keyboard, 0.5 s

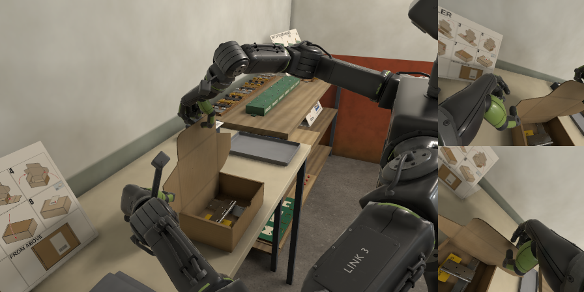R -61 356 834, 7 99 16, -89 -1 45, 8, tips 18 30 106, 18 63 107, 6 43 74, -10 40 66, -21 39 60. L -151 437 641, 30 48 83, 94 -1 -34, 17, tips 17 -24 106, 17 -69 107, 6 -43 75, -10 -40 66, -22 -39 60. Base. Camera 638, -1 44 90, 100 2 0

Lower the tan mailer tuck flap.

R> d1 f7 x8 thumb 0 5 -1 index 0 -5 -2 middle 0 0 -3 ring 0 0 -2 little 0 0 -2
